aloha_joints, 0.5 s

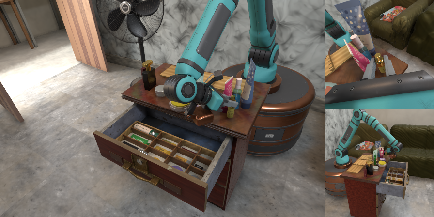R joints -10 30 99 27 106 25, 658 208 704, -82 30 -48, 35 94 -1, 23. Camera 1217 555 1152, -47 -65 -59, -77 63 -8
[-0.179, 0.527, 1.733, 0.475, 1.844, 0.431, 0.21]

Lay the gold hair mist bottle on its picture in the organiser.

[-0.060, 0.519, 1.580, 0.273, 1.672, 0.694, 0.18]
